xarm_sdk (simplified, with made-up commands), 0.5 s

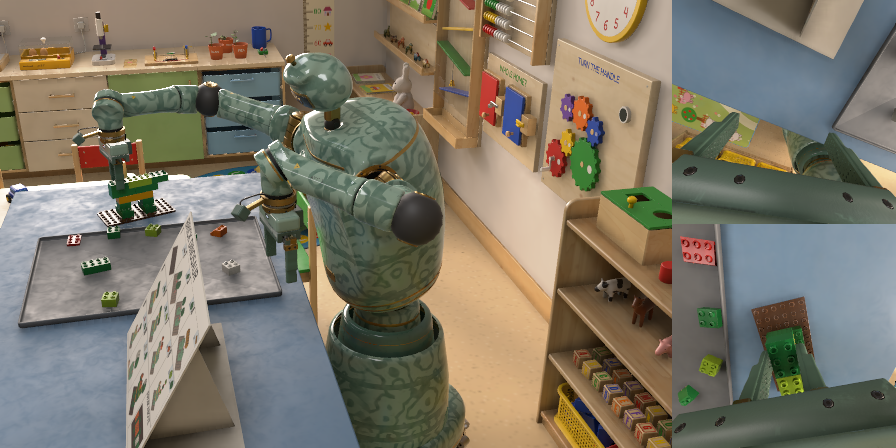R 607 -415 101, 1 1 -100, 15 -99 -1, 31. L 392 300 163, 0 0 -100, 0 -100 0, 110. Base. Camera 819 1598 893, -35 -83 -43, -92 39 0
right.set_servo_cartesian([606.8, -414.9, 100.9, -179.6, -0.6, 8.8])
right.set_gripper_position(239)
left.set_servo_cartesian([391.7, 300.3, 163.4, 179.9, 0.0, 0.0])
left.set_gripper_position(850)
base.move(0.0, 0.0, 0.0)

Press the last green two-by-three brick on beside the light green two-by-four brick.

right.set_servo_cartesian([606.5, -415.4, 100.2, -179.8, -0.1, 8.8])
right.set_gripper_position(0)
left.set_servo_cartesian([393.1, 299.5, 163.3, 180.0, 0.0, 0.0])
